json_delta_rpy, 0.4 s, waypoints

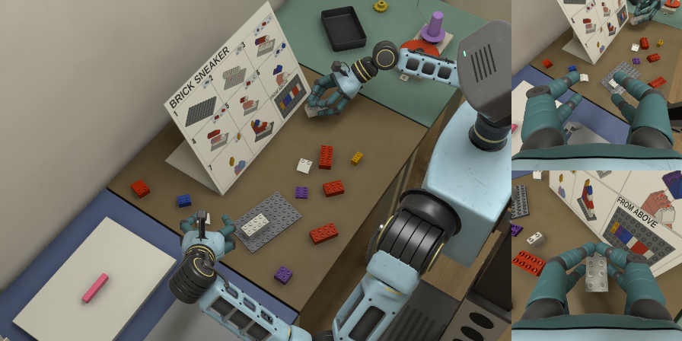R 511 -178 66, 50 65 -57, 79 -61 0, 0, tips 19 -8 130, 19 6 130, -19 21 131, -19 -23 131. L 457 337 209, 41 -71 -57, -86 -50 1, 44, tips 19 30 131, 19 -30 131, -19 -31 131, -19 30 131. Base. Camera -39 832 1446, 34 -45 -83, -82 -58 -2

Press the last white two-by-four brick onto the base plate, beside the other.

{"right": {"position": {"x": -0.1, "y": 0.4, "z": 7.4}, "rotation": {"roll": 0.1, "pitch": 0.0, "yaw": 0.1}, "thumb": {"thumb_x": 0.0, "thumb_y": 1.6, "thumb_z": -1.0}, "index": {"index_x": 0.0, "index_y": -2.5, "index_z": -0.9}, "middle": {"middle_x": 0.0, "middle_y": -4.7, "middle_z": -1.1}, "ring": {"ring_x": 0.0, "ring_y": 5.6, "ring_z": -1.5}}, "left": {"position": {"x": 0.1, "y": 0.0, "z": -0.1}, "thumb": {"thumb_x": 0.0, "thumb_y": -0.2, "thumb_z": 0.0}, "index": {"index_x": 0.0, "index_y": -0.8, "index_z": -0.4}, "middle": {"middle_x": 0.0, "middle_y": 0.3, "middle_z": 0.0}, "ring": {"ring_x": 0.0, "ring_y": 0.0, "ring_z": -0.1}}}
